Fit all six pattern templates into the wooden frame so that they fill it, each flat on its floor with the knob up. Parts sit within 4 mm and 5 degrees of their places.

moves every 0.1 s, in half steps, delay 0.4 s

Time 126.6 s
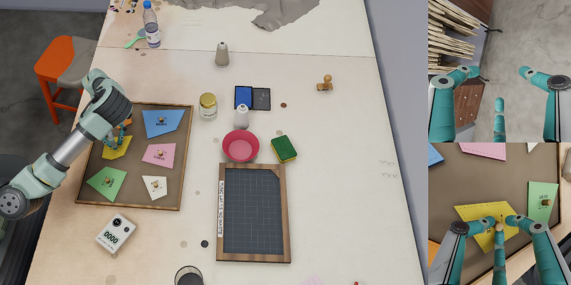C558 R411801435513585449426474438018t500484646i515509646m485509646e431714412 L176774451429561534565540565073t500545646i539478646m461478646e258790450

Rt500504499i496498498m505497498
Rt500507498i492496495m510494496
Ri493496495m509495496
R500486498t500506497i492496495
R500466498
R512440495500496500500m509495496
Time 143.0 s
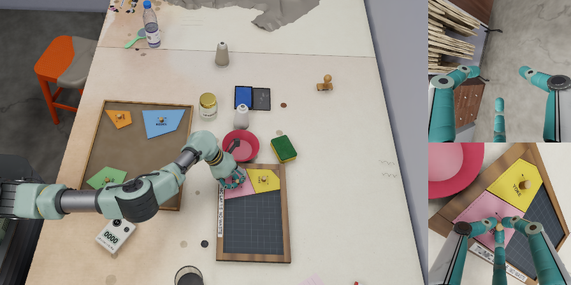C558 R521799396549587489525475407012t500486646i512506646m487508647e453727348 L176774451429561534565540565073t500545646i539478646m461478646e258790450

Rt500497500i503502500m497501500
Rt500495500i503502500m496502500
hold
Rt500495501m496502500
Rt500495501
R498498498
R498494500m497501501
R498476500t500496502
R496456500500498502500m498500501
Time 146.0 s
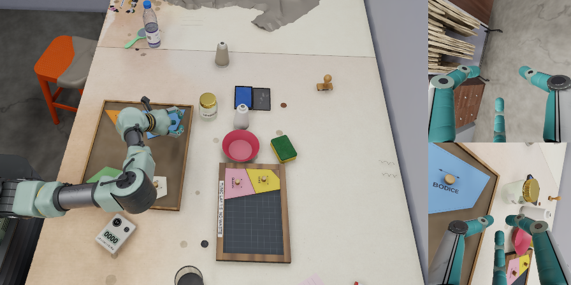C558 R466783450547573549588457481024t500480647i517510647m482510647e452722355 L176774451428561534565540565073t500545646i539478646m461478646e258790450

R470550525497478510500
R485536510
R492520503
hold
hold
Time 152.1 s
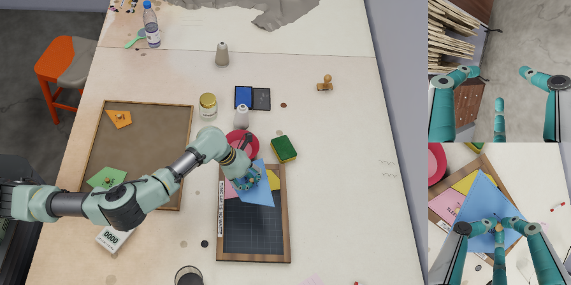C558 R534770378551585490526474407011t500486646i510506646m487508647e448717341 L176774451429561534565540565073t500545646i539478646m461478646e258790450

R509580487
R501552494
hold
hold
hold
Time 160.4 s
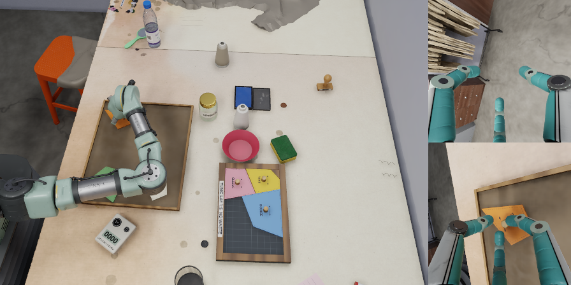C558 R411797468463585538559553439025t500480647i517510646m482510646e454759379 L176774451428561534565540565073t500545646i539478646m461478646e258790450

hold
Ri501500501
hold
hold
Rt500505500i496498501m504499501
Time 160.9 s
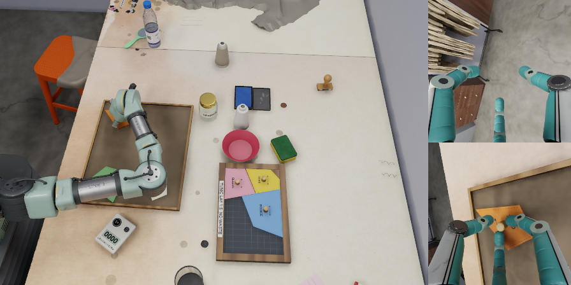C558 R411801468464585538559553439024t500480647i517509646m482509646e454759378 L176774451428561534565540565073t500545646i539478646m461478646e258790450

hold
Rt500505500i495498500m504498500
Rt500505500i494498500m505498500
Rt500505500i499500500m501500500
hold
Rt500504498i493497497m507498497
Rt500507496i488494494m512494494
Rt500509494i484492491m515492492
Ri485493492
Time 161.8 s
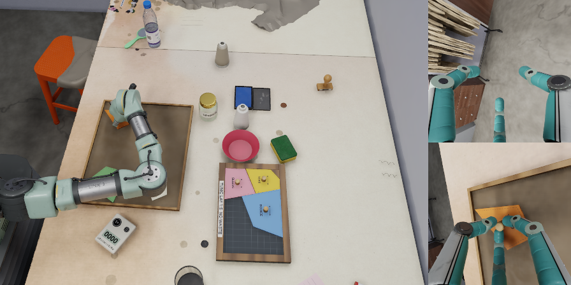C558 R411801468464585538559553439013t500487647i513507647m486507647e454759379 L176774451429561534565540565073t500545646i539478646m461478646e258790450

R500486498
R500464496t500509496m514494493
R511444487500510500500
R527430471500526500500
R546434453500546500500
R562448437500560500500
R571466428500570500500
R577480424500574500500
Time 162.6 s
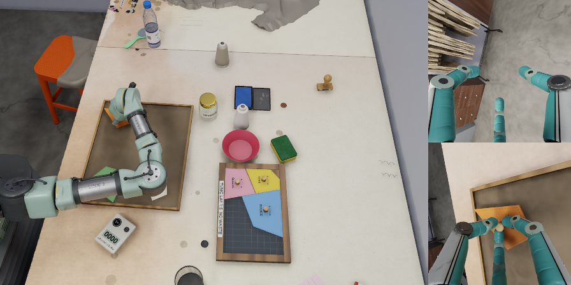C558 R412796467464585539557553437011t500488646i512506647m487506647e455757377 L176774451428561534565540565073t500545646i539478646m461478646e258790450

R579488424500576500500
R578494422500576500500e496454402
R578496422500576500500e491460412
R578496422500576500500e490468417
R579496424500576500500
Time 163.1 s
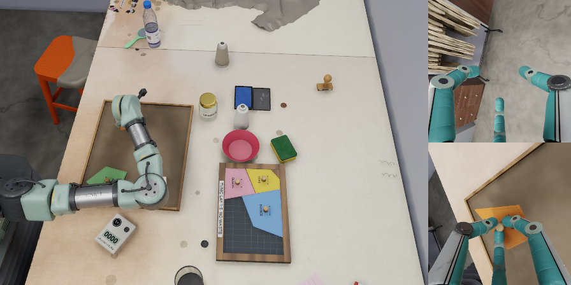C558 R425789455483585550528553420011t500488646i512506647m487506647e457748358 L176774451428561534565540565073t500545646i539478646m461478646e258790450

R579496424500576500500
R579498424500578500500
R579498424500578500500
R579498426500578498500
R579496426500578498500
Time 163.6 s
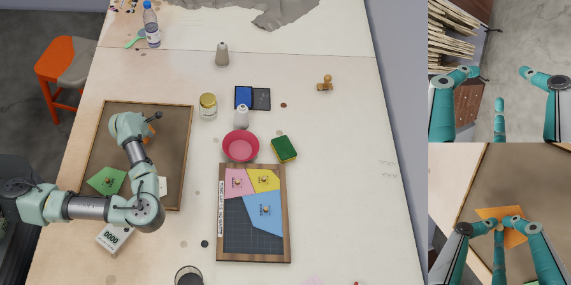C558 R441788441509585552485553416011t500488646i512506647m487506647e454741341 L176774451428561534565540565073t500545646i539478646m461478646e258790450

R579496426500576498500
R581496425500576498500
R581496425500576500500
R581496427500578500500
R581496427500578500500e498494498
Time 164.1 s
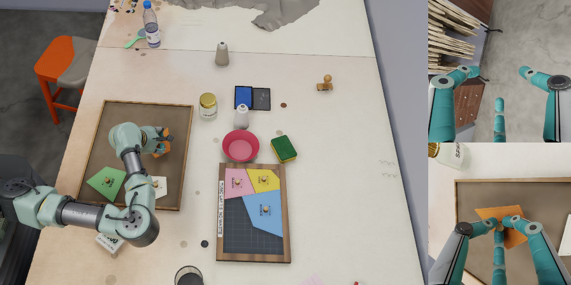C558 R457789427533585541446553434011t500488646i512506647m487506647e452737333 L176774451428561534565540565073t500545646i539478646m461478646e258790450

R581496427500578498500e500496502
R581496427498576498500
R581496427498576498500
R583496427500576500500
R583496427500578498500
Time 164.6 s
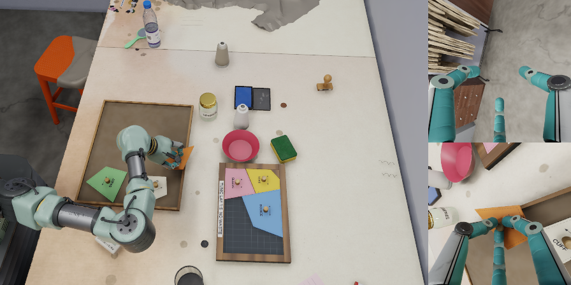C558 R473789412549585520421553469011t500488646i512506647m487506647e450734330 L176774451429561534565540565073t500545646i539478646m461478646e258791450

R583496427500578498500
R583496427500578498500t500508496i485494492m515495492
R583496427500576498500
R583496427500576500500e508492535
R583496427500576500500e508490543
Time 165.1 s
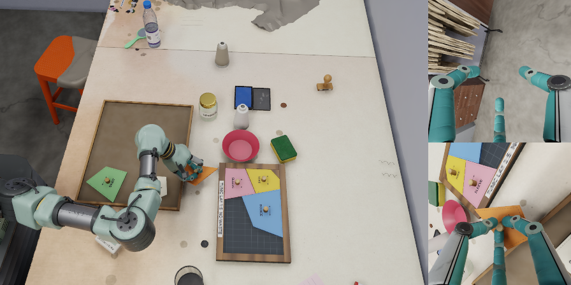C558 R489789398552585493416553511011t500488646i512506647m487506647e451733332 L176774451428561534565540565073t500545646i539478646m461478646e258790450

R585498427500576500500e511494553
R581500429500574498500e512500557
R576504434500568498500e514512561
R565512443500558498500e514518561
R551520453500546498500e513526553
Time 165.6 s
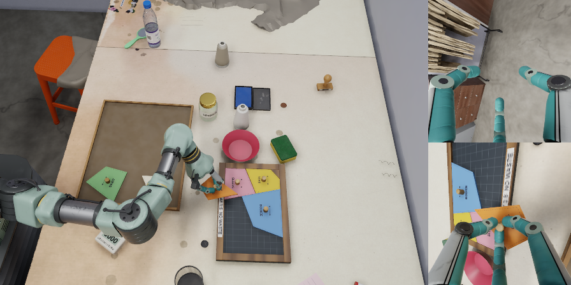C558 R505789383542585468432552551011t500488646i512506647m487507647e452731338 L176774451428561534565540565073t500545646i539478646m461478646e258790450

R535522466500532498500
hold
hold
hold
hold
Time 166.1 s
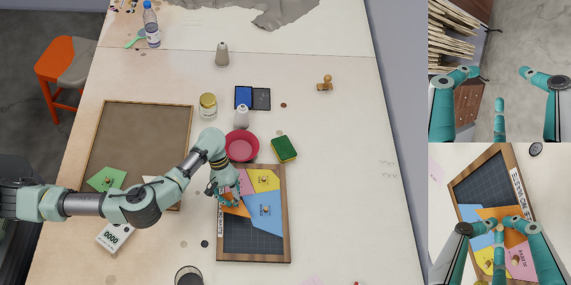C558 R519792371525585454459553574011t500488646i512506647m487507647e455734348 L176774451428561534565540565073t500545646i539478646m461478646e258790450

hold
R500502496504502504500
R500506496507502505500
R500514496507502505500
R498518496504502504500
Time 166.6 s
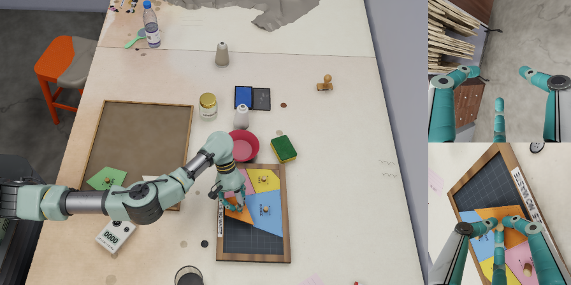C558 R520793370524585453462553576011t500488646i512506647m487507647e455735349 L176774451428561534565540565073t500545646i539478646m461478646e258790450

R498520496
R498518498
R498514498
R498512498
R498508500
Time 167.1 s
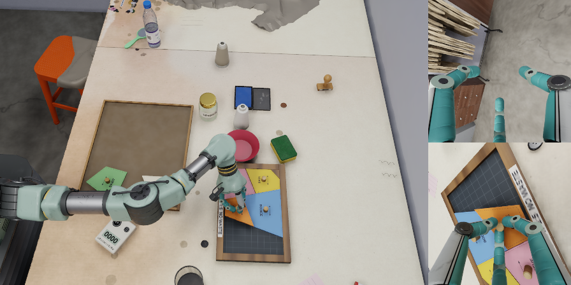C558 R520796370521587455461550578011t500488646i512506647m487507647e455737350 L176774451428561534565540565073t500545646i539478646m461478646e258790450

R498504504i485495492
R497502508
R497500510
hold
R498500502
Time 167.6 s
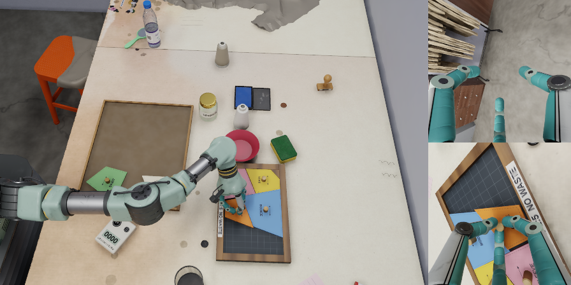C558 R520799370521587455462549578011t500488646i512506647m487507647e455738350 L176774451428561534565540565073t500545646i539478646m461478646e258790450

R498500500
hold
hold
hold
Rt500506497i488496494m511495494
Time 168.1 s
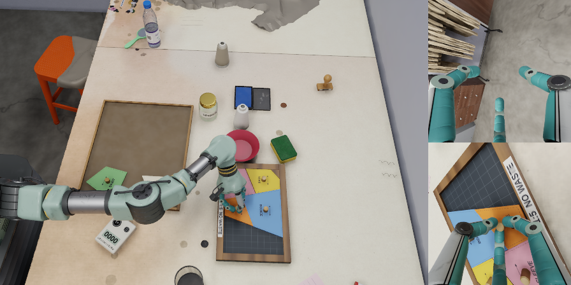C558 R520799372521587455462549578011t500488646i513507647m487507647e456739351 L176774451429561534565540565073t500545646i539478646m461478646e258790450

Rt500502499i496499498m504498498
Rt500499500i501500500m499500500
Rt500498500i502501500m498501500
Rt500497500i502502500m497502500
Rt500496500i503502500m496502500
Rt500495500i504504500m496503500
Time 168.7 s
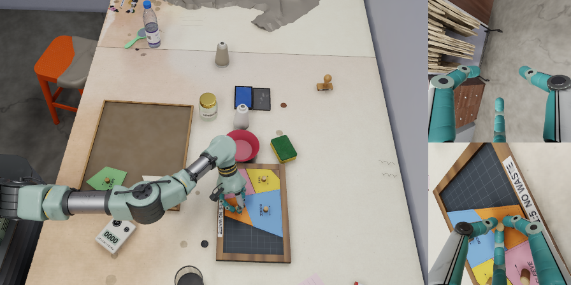C558 R520799372521587455462549578015t500486646i515507647m486507647e456739352 L176774451428561534565540565073t500545646i539478646m461478646e258790450

Rt500496500
Rm497503500
Ri502503500m497503501
Rt500499500i502503500
R498496498m498503501
R498492498
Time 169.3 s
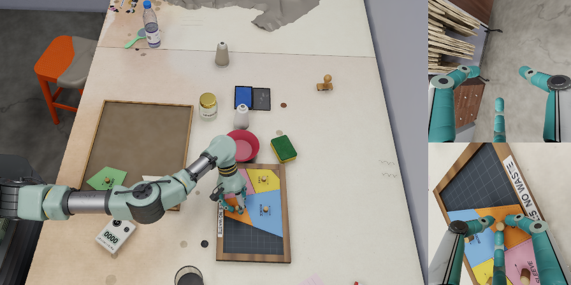C558 R520799372521587455462549578025t500480646i518510646m482510646e456739352 L176774451429561534565540565073t500545646i539478646m461478646e258790450

R498478498
R496460498500498502500i500500501m498502501
R484438502498488504500i499499500m500500501
R468428505495476507500m502498500
R449432513489462509500i499499500
R435446517485450512500i499499500
R426464520479442510500
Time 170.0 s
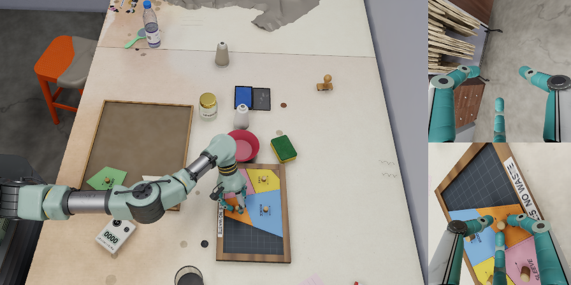C558 R520796372521587455461549578028t500479646i519512647m480512647e455738351 L176774451428561534565540565073t500545646i539478646m461478646e258790450

R420478520477436508500
R414488523472434505500e483458472
R412492523468432503500e484460480
R410496525464432502500e487464493
R408498525460432502500
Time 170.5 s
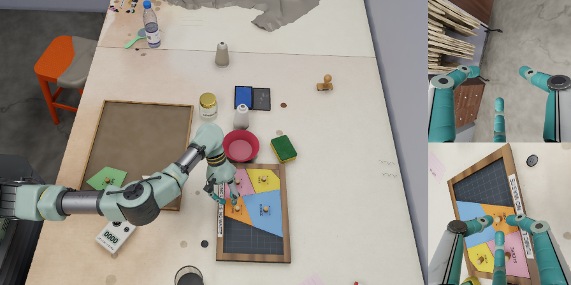C558 R511786375528584455439552559025t500479646i518511646m482511647e452726345 L176774451428561534565540565073t500545646i539478646m461478646e258790450

R406498526458434504500e487454527
R406500526454434507500e484446544
R406498526453436513500
R406500528452438519500
R408498525453442529500
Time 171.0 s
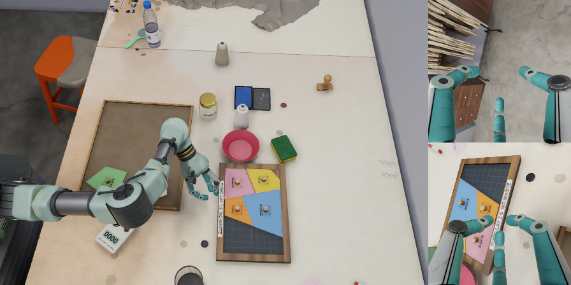C558 R495785380548575454421559514025t500479646i518510646m482511647e449718343 L176774451428561534565540565073t500545646i539478646m461478646e258790450

R412498525455446537500
R416496525458450544500
R420498524463452552500
R424498522466456558500
R426500522470456561500
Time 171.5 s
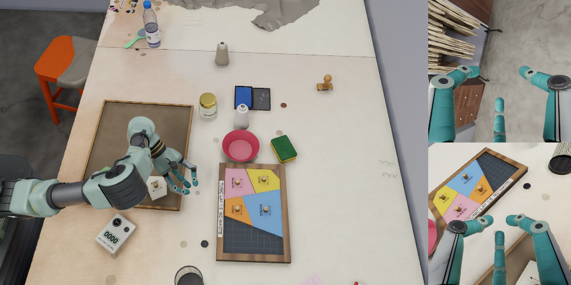C558 R478785386560566455420547463025t500479646i518510646m482511647e447709353 L176774451428561534565540565073t500545646i539478646m461478646e258790451

R430504521474458563500
R434510521478460565500
R440520518484462558500
R447528515487466552500e517532508
R459536512490474537500
